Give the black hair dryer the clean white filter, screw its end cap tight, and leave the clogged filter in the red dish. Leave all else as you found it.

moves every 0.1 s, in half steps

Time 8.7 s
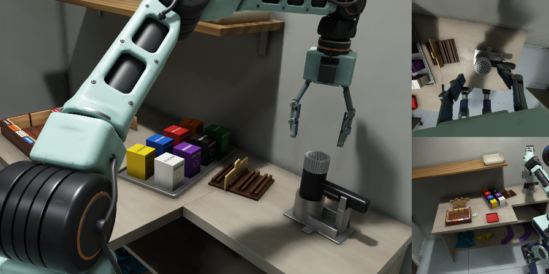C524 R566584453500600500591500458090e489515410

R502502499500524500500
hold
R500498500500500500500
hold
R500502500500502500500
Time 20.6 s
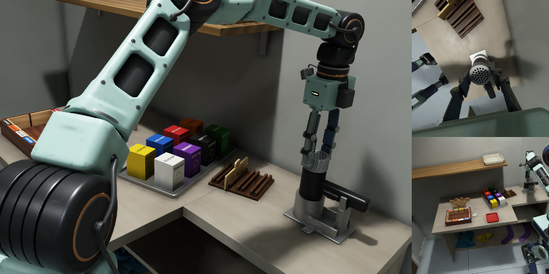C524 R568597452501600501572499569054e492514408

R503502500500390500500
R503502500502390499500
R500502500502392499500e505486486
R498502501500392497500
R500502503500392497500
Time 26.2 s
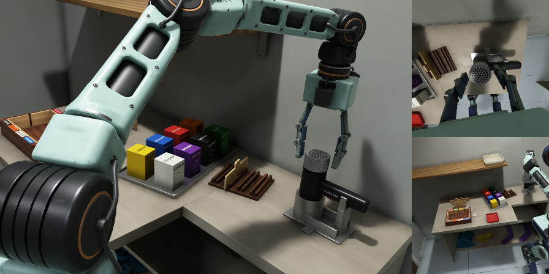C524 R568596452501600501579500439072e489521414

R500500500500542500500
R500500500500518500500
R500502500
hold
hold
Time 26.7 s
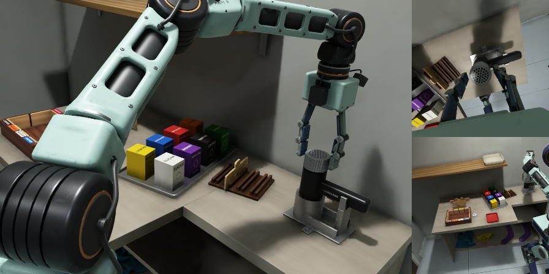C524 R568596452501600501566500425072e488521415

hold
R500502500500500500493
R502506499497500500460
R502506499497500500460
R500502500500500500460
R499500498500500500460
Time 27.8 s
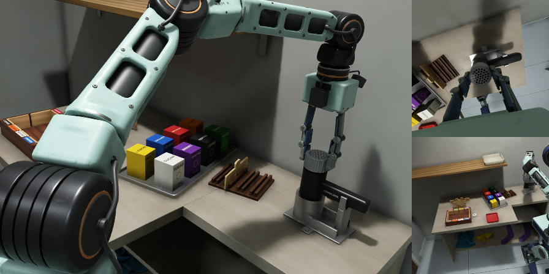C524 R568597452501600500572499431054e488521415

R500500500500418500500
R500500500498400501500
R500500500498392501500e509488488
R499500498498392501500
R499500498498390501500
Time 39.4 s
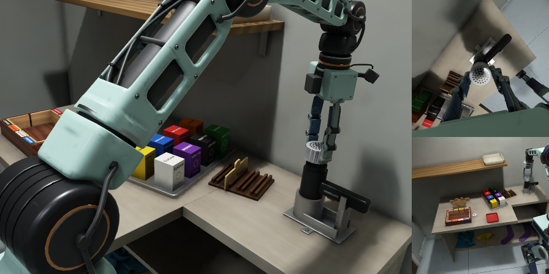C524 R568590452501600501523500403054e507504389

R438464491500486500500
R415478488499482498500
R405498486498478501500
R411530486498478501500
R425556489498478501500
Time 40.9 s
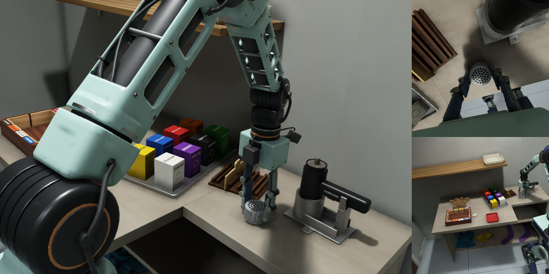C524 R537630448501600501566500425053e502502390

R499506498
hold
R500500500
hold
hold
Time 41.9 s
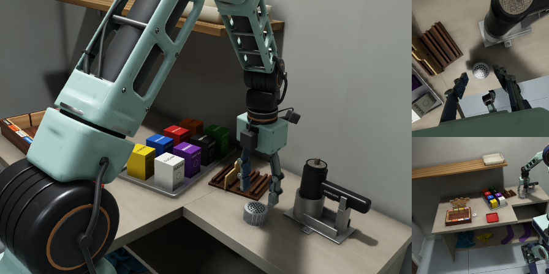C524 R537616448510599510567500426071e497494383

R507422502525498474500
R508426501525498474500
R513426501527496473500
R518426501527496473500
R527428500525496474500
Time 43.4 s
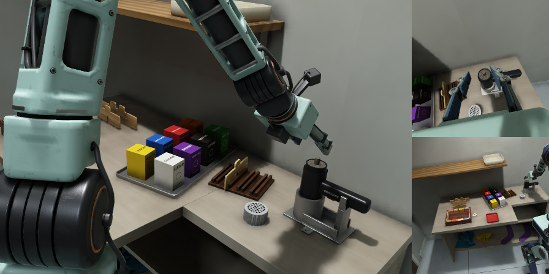C524 R562586447554561558573500432058e470482374

R510500497502502499500
hold
hold
R502500499
hold
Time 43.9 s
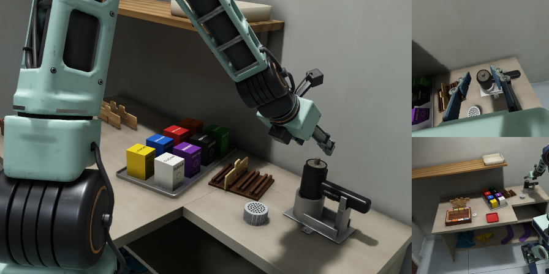C524 R563586447555560558573500431058e470482375

hold
R508508507
R515518514500500500469
R521530519
R523536518502500499500
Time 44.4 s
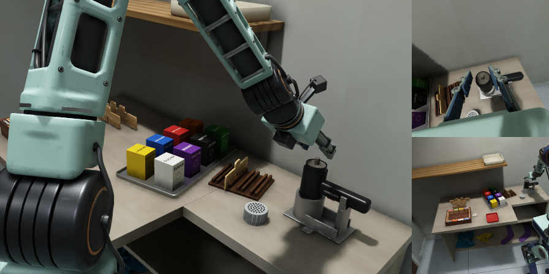C524 R566591450555561558573500431043e472485381

R517536513
R509528508
R502514503
hold
hold
R500500500500500500473
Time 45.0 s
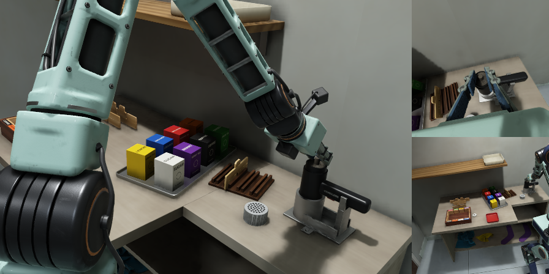C524 R568596451555560558573500431027e474490388

R500500500
hold
hold
hold
hold
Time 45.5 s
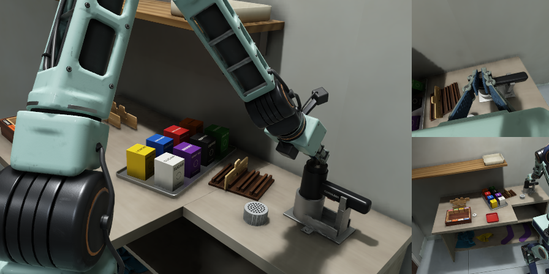C524 R568596451555560558573500431010e474490388

hold
hold
R500488500
R497476500
R487468502500496500500
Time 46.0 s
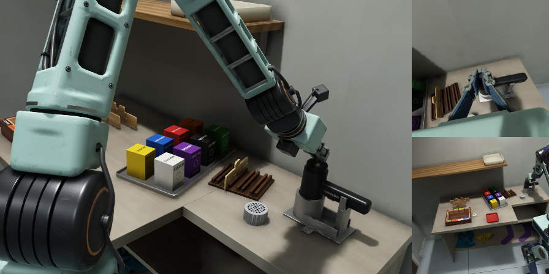C524 R568594451555560558573500431009e473488386

R468468504500492500500
R438482506500486500500
R411496511500480500500
R398510513500476500500
R393516514500474500500
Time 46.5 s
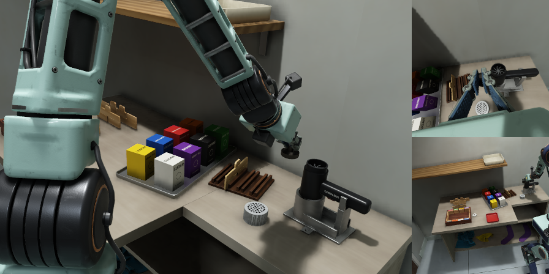C524 R549590453546560566582500443009e467483377

R393518514500474500500
R392518512500474503500
R395518513500474503500
R395518513498474501500
R393518514500474500500
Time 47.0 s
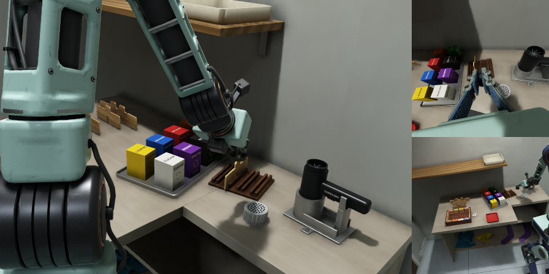C524 R520595457529560574593500464009e462481372

R392518512500474500500
R392518512500474500500
R392516512498474501500
R395518513498474501500
R395518513500474500500
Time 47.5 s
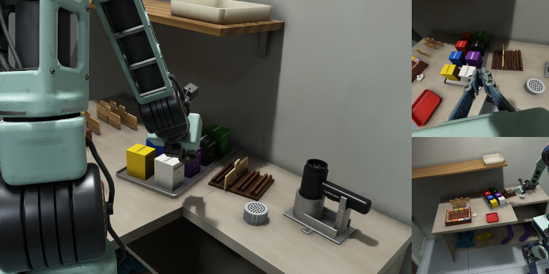C524 R491600460511560579599499487009e457481372

R392518512501474502500
R394516511500476503500
R394518511500474500500
R397518511500474500500
R395516513500474500500
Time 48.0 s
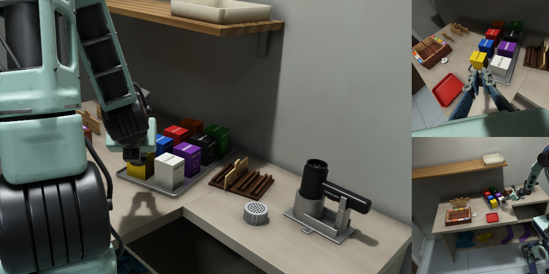C524 R462605464492560579599500510009e450483375

R394518511500474500500
R394522511498474501500
R397526511498474501500
R408536510500476500500
R422542508500478500500
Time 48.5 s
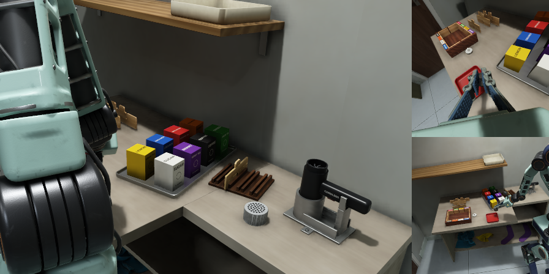C524 R434612467474561575594499533009e440488382

R449542505500484500500
R472536503
R488522501501496502500e481522521
R497514500e481514511
R502508499e484508505
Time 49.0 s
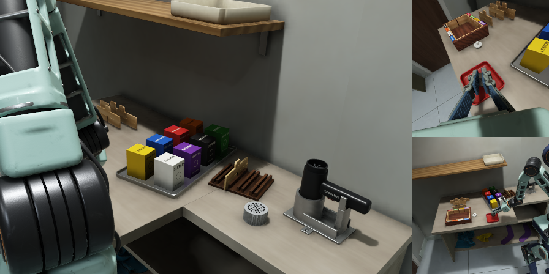C524 R426620468468561573591500541009e434495390

Re486506501
hold
hold
hold
R497516502
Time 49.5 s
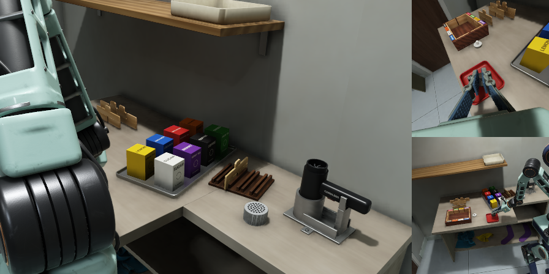C524 R426620468468560573591500541009e432496390

R494532505
R495536504
R498528501e473528517
R500522500e468526511
R497516500500500500519e472520506
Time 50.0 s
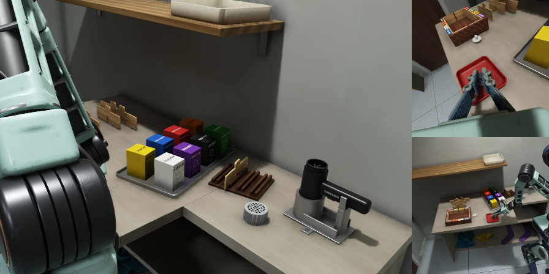C524 R425628468467561573591500541009e425504396

R500508500
hold
hold
hold
hold
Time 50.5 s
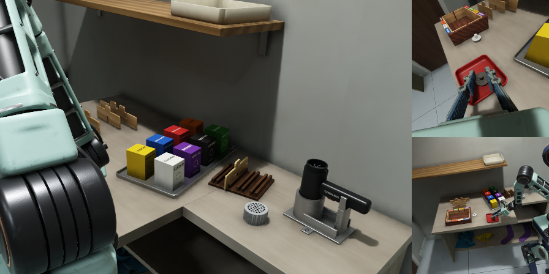C524 R425629468468560573591500541028e424505396

R500482500
R499462506500500500537
R490454530500492500500
R479458560501484502500
R474474583501480502500
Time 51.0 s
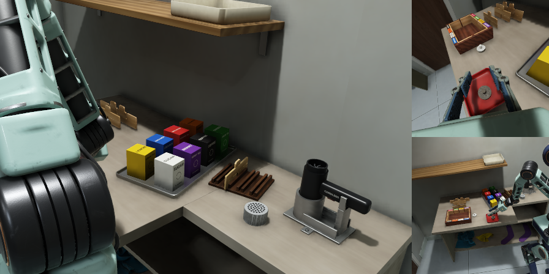C524 R422620477462560570588500548059e429499393

R473492592504478502500
R469502600504478502500
R470506597502478503500
R472506587502480503500
R476506579504484502500
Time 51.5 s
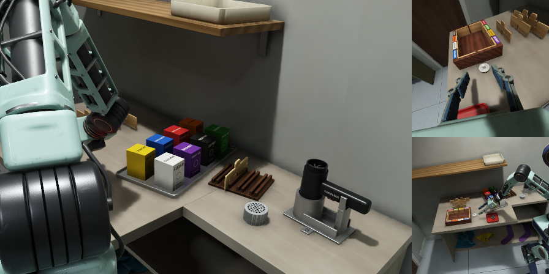C524 R414620503447558563577500564065e435509406

R481506559504490502500
R486504538501494502500
R491502522
R495500514
hold
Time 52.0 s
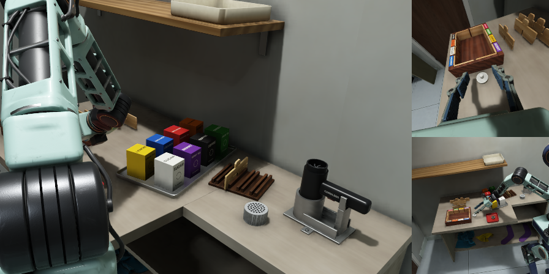C524 R411621511444557561574500567065e436515411

R498500504
hold
hold
hold
R489516508500500500462
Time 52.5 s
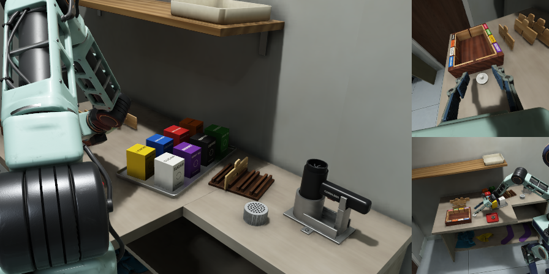C524 R411621511445557561574500567065e436516412

R479532518
R479542515
R487538509503500500500
R494524505
hold
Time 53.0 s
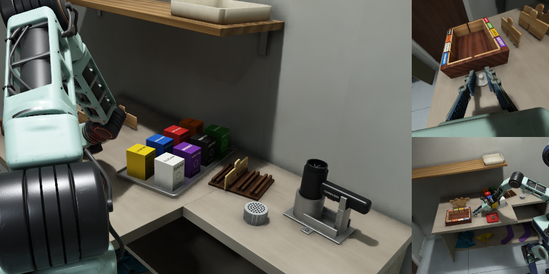C524 R407630514444556561574500568027e434524416

hold
R500498500500500500473
hold
hold
hold
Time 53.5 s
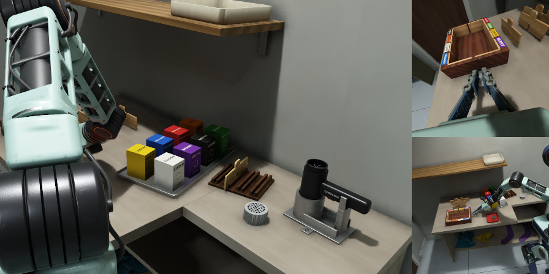C524 R407630514444556561574500568011e434524416

hold
hold
hold
hold
R500480500
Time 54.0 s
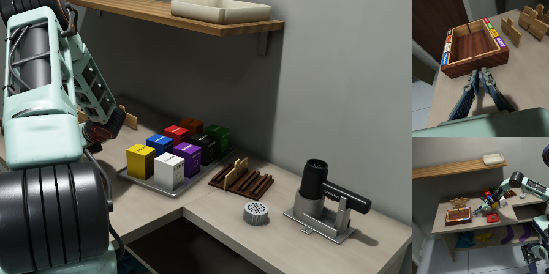C524 R407630514444556561574500567010e434524416

R503456500500502500500e496470481
R509430496499512498500
R517416493500520500500
R541412485500526500500
R563426478500528500500
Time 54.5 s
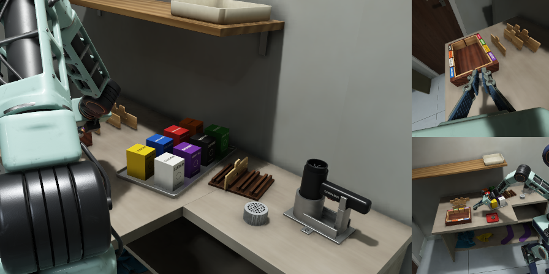C524 R414609512455556570584499555010e434509405

R582448470500528500500
R591470465500528500500
R599482462500528500500
R599486462500528500500
R602488460500528500500
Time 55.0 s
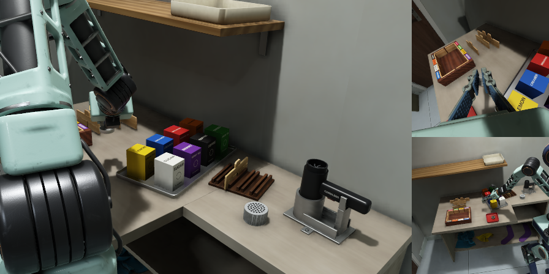C524 R439602502474555579595500531010e437497394

R600490461500528500500
R600490461500528500500
R599490462499528498500
R600490461499530498500
R600490461500528500500
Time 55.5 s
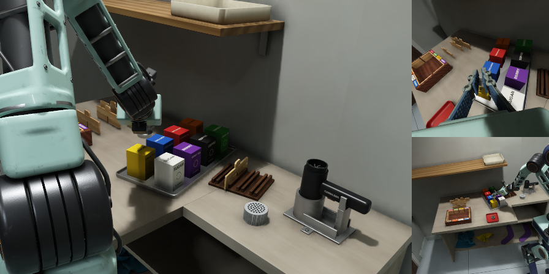C524 R464599492494556583600500507010e441491387

R602488463500528500500
R602490463500528500500
R600490461500530500500
R599490459500530500500
R598488460500528500500
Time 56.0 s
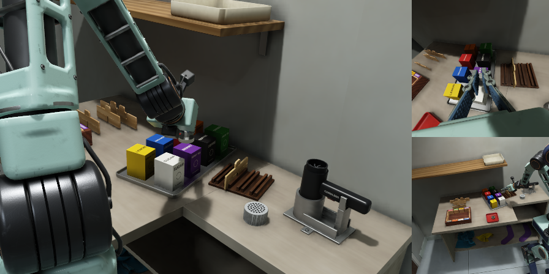C524 R495596480518555581598501478010e445488384

R600488461500528500500
R602490460499528498500
R600490461499530498500
R600488461502530499500
R598488460502528499500
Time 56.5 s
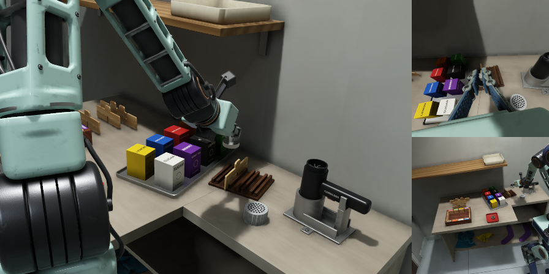C524 R522593469539555574588501453010e450487383

R599490459500528500500
R598490460500528500500
R594490463500528500500
R584490466500524500500
R565492474499518498500
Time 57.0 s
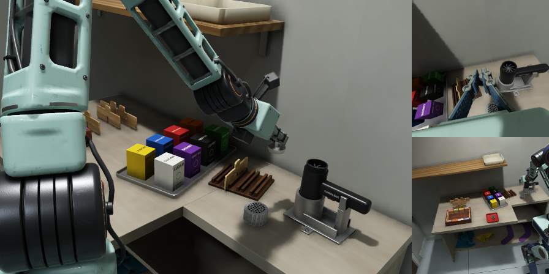C524 R547590459555555562575501433010e455488386

R543496484499510498500
R526496491
R514498495
R506498495
R502500499
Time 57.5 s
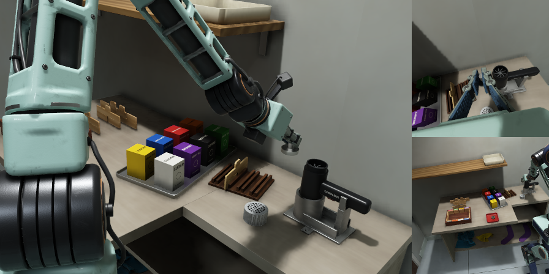C524 R553589457557555561573500431010e457488387

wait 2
R500500500
hold
R504500499
R515500494
R531502487501500502500
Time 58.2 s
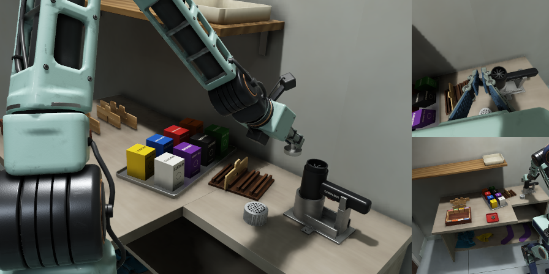C524 R555589456557555561573500431010e459488387

R550504480502500503500
R559506476504500502500
R552512479
R535516484
R520514493
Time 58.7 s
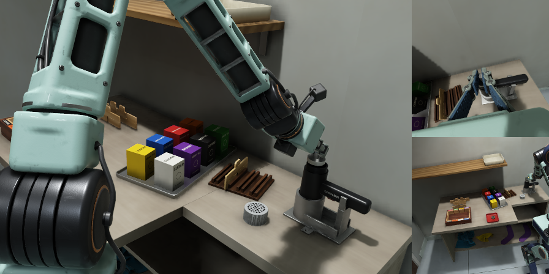C524 R568592451556555562573503431010e470490390

R506514498
R500512500
R500510500
R500506500
hold
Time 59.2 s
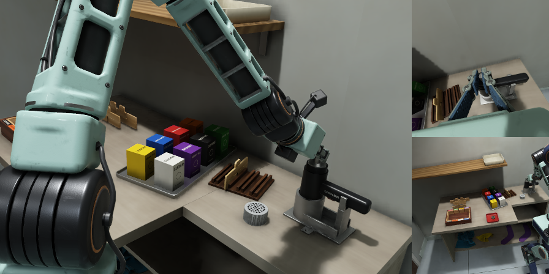C524 R568595451556555562573503431010e471492393

hold
R500504500
R500508500
R500508500
R500506500500500500518
hold
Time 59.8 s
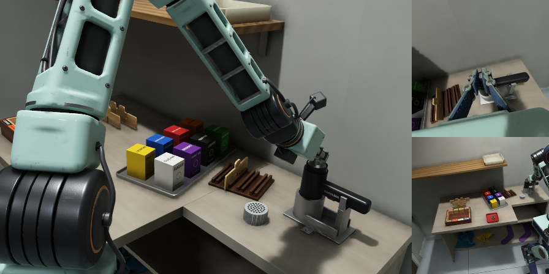C524 R568596451556555562573503431012e471493394

R500504500
hold
hold
hold
R502482499
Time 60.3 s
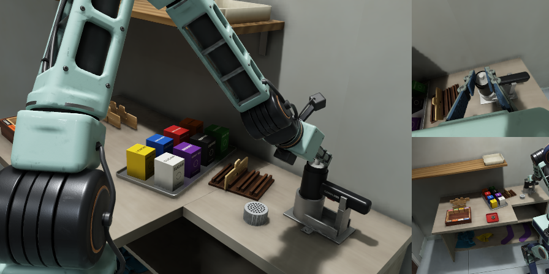C524 R568596451556555562573503431028e471493394

R497464500500502503540
R476460501491502512540
R456472498483500517540
R465482496485500513540
R480494497490500507532
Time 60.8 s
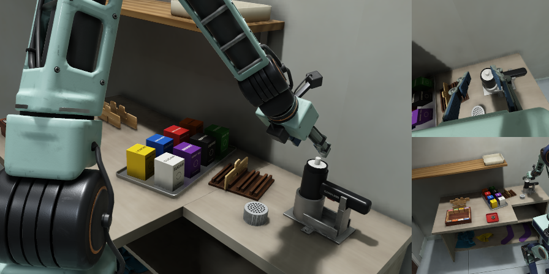C524 R561589450552565556572503430066e470483377

R487500499495500504500
R487502499496500505500
R486502498495500506500
R489502498495500506500
R487500499496500505500
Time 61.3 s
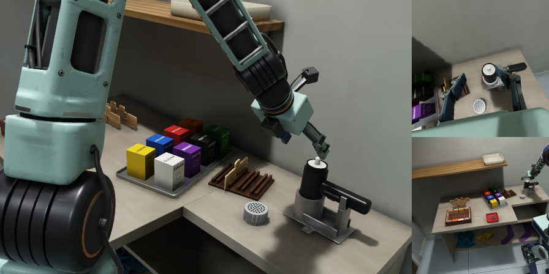C524 R558589450548570552571503430084e473481371

R489506498495502506500
R486510498495500506500e536496468
R489502498495500504500e539496462
R486494501495500504500
R480496500493500508500
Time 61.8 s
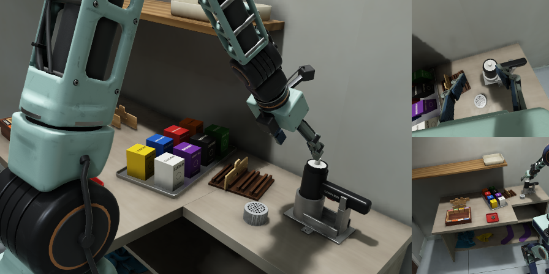C524 R555589449546574549570503429084e481480362

R470506497488500511500
R467508499488500514500
R464510502488500514500
R460524497481502519500
R456538495477502522500
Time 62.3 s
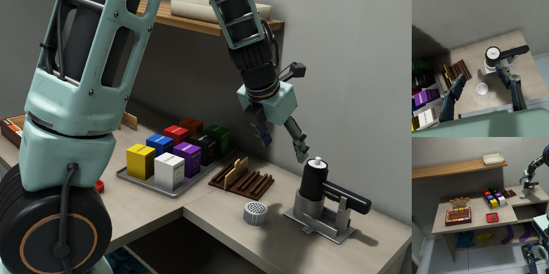C524 R546592449537585538569502428084e488481358

R459552495475502526500
R468558497475502526500
R476560498475502526500
R483562497475502526500
R488564497475502526500
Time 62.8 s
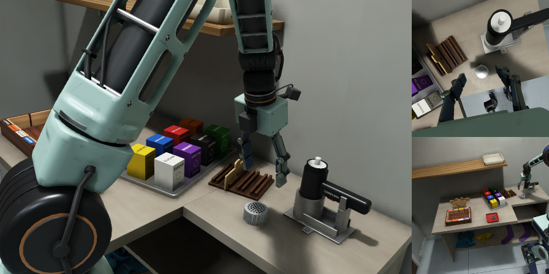C524 R538607448515598515567501426084e504490367

R492562499476502525500
R494550499483502517500
R497540500488502511500
R499526498
R502514499
